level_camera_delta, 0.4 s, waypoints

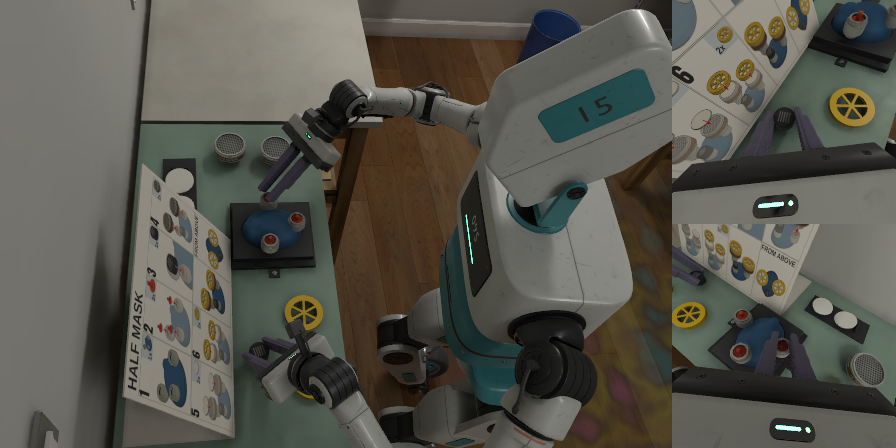R -10 1035 788, -57 71 -42, -59 1 81, 20. L -5 1100 453, -46 74 48, 72 0 69, 38. Camera 1975, 11 82 57, 99 -13 0

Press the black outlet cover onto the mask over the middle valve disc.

R474483539522479500540 L507448537500500500489
